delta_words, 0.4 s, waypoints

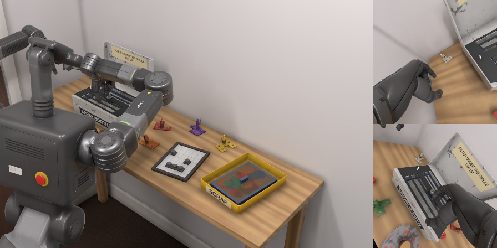R -339 948 1690, 1 100 1, 21 -1 98, 59, tips 15 9 124, 24 84 125, 6 84 125, -10 40 65, -22 40 58. L -562 933 1909, 0 100 0, -52 0 -86, 23, tips 15 -21 124, 15 -73 125, 6 -43 74, -10 -40 66, -22 -39 60. Base. Camera 1087, 0 54 84, 100 -1 0

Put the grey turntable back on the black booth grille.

R left 11 near 62 tipnear 1 ccw 18 close 1t500500500i500500500m500500500r500500500l500500501 L right 0 close 1t500500500i500500500m500500500r500500500l501500499 B500500500
